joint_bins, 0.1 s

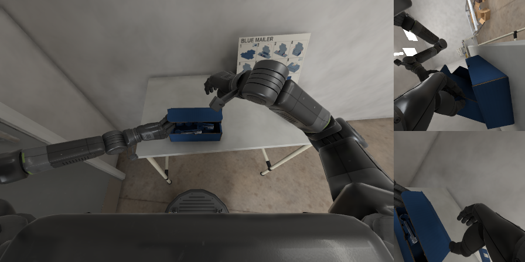R joints 61 35 -51 130 40 -88 40, 441 -63 249, 27 5 -96, 82 51 25, 54, tips 15 12 124, 21 81 125, 4 82 125, -13 82 122, -28 83 109. L joints 54 66 -91 116 43 19 -57, 428 121 118, 87 -41 -27, 37 91 -19, 1, tips 14 -38 124, 21 -52 125, 5 -55 124, -13 -60 121, -28 -53 109. Torso joints 291. Base. Head 0 55. Camera 82 1 588, 54 0 -84, 0 -100 0

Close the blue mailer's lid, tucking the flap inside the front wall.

130 115 123 125 118 114 144 145 128 128 128 128 128 128 128 128 128 128 128 128 128 128 128 128 128 128 128 128 128 128 0 128 128 128 128 128 128 128 128 128 128 128 128 128 128 128 128 128 128 128 128 128
